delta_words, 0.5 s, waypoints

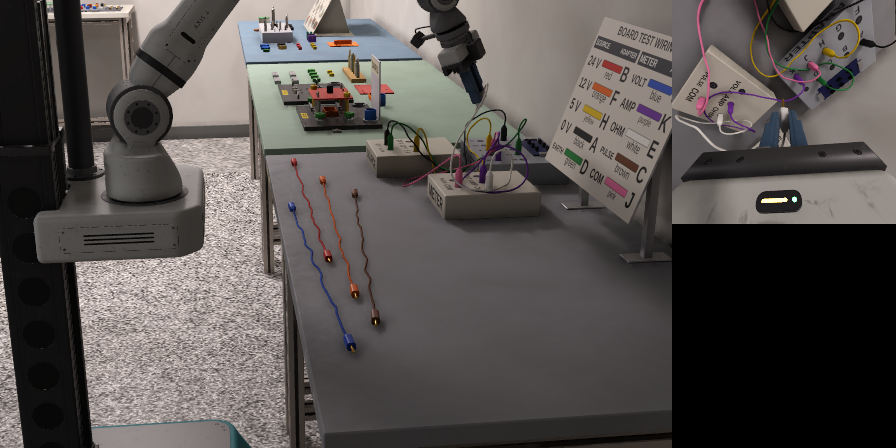R 289 387 1978, 40 91 7, 47 -27 84, 13. Base. Camera 590, 0 32 95, 100 1 0

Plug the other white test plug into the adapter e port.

R right 73 down 15 away 42 tipnear 14 ccw 12 tipright 11 close 12 B500500500
